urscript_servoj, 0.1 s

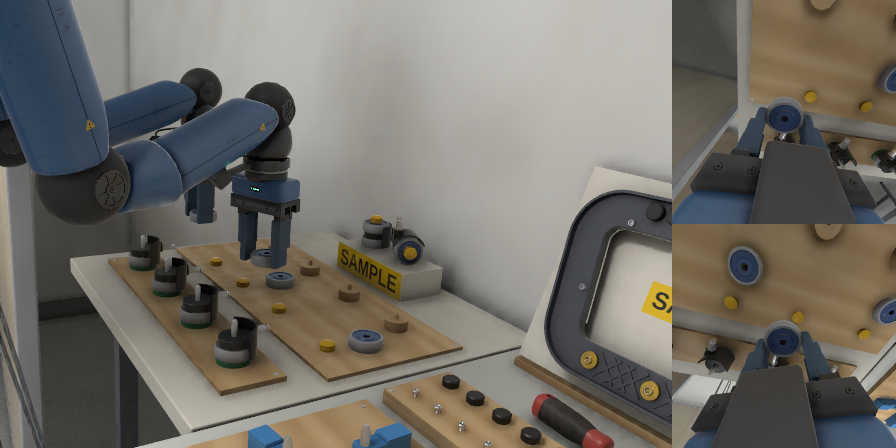R joints -24 11 97 0 -108 -2, 465 -44 88, 1 0 -100, 44 -90 0, 48. L joints 1 5 105 0 -110 0, 462 219 87, 1 0 -100, 1 -100 0, 48. Torso joints 755. Base. Camera 19 -932 417, 52 81 -27, 85 -52 7
servoj([-0.4213, 0.1969, 1.6987, -0.0043, -1.8900, -0.0390]) # right
rq_move(124) # right
servoj([0.0088, 0.0897, 1.8354, -0.0009, -1.9191, -0.0025]) # left
rq_move(124) # left
set_torso([0.755])
set_base([0.000, 0.000, 0.0000])

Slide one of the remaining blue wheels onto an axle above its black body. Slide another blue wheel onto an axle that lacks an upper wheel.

servoj([-0.4467, 0.0886, 1.8359, 0.0025, -1.9253, 0.1543]) # right
rq_move(150) # right
servoj([-0.0158, -0.0362, 1.9786, 0.0003, -1.9418, 0.0229]) # left
rq_move(150) # left
set_base([0.000, 0.000, 0.0001])
